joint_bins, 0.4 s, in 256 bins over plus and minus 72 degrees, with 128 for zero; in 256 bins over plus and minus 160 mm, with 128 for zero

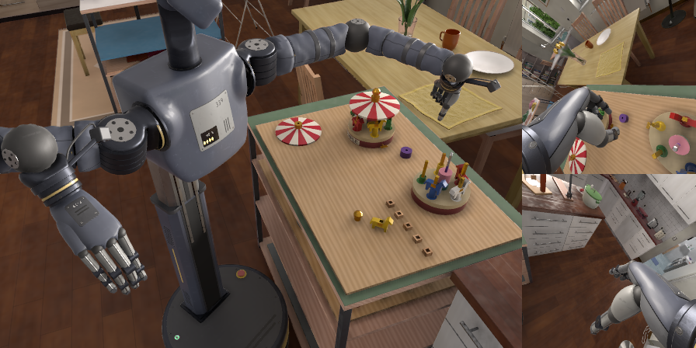R joints 67 124 -35 132 112 -71 20, 304 -408 1329, 0 0 -100, 100 0 0, 96, tips 15 -12 123, 21 106 124, 4 106 125, -13 107 122, -28 104 102. L joints 86 71 -87 76 58 -105 102, 475 610 1130, -12 -8 -99, 22 -97 5, 17, tips 15 -25 124, 15 -69 126, 6 -43 74, -10 -40 66, -21 -39 59. Torso joints 845. Base. Camera 796 -569 1903, -51 54 -67, 76 65 -5

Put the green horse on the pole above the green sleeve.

128 128 128 128 128 128 128 255 128 128 128 128 128 128 128 128 128 128 128 128 128 128 128 125 146 131 127 130 133 120 44 128 128 128 128 128 128 128 128 128 128 128 128 128 128 129 128 128 128 128
